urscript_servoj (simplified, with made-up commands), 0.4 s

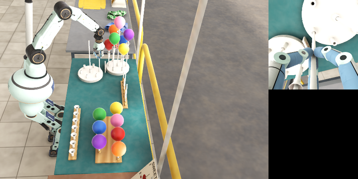R joints -17 23 103 -3 44 -100, 457 142 190, 2 1 -100, -48 87 0, 5, tips 0 -9 146, 9 5 147, -10 6 146. Torso joints 252. Base. Camera 143 -1703 1435, 26 72 -65, 96 -27 8
servoj([-0.2908, 0.4004, 1.7923, -0.0530, 0.7754, -1.7523])
rq_move(247)
set_thumb([0.000, -0.009, 0.146])
set_index([0.009, 0.005, 0.147])
set_middle([-0.010, 0.006, 0.146])
set_torso([0.252])
set_base([0.000, 0.000, 0.0000])

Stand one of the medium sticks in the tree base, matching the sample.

rq_move(210)
set_thumb([0.000, -0.021, 0.146])
set_index([0.017, 0.010, 0.146])
set_middle([-0.017, 0.010, 0.146])
